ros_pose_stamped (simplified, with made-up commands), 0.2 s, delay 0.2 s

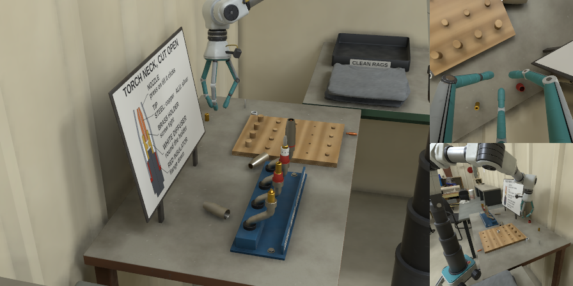R 455 -535 113, 7 21 -98, 99 6 9, 35, tips 0 -24 199, 21 12 200, -21 12 199. Base. Camera 831 1052 869, -20 -86 -48, -97 24 -2
pose: {position: {x: 0.4552, y: -0.5351, z: 0.1134}, orientation: {x: -0.678, y: -0.727, z: -0.102, w: 0.045}}
gripper: {position: 0.0349}
thumb: {thumb_x: 0.0000, thumb_y: -0.0239, thumb_z: 0.1995}
index: {index_x: 0.0205, index_y: 0.0119, index_z: 0.1998}
middle: {middle_x: -0.0207, middle_y: 0.0119, middle_z: 0.1995}
base: {forward: 0.0000, left: 0.0000, turn_left: 0.000}

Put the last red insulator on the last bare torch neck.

pose: {position: {x: 0.5333, y: -0.5474, z: 0.0612}, orientation: {x: -0.611, y: -0.782, z: -0.119, w: 0.037}}
gripper: {position: 0.0351}
thumb: {thumb_x: 0.0000, thumb_y: -0.0238, thumb_z: 0.1995}
index: {index_x: 0.0204, index_y: 0.0119, index_z: 0.1998}
middle: {middle_x: -0.0206, middle_y: 0.0118, middle_z: 0.1995}
base: {forward: 0.0002, left: 0.0001, turn_left: 0.000}
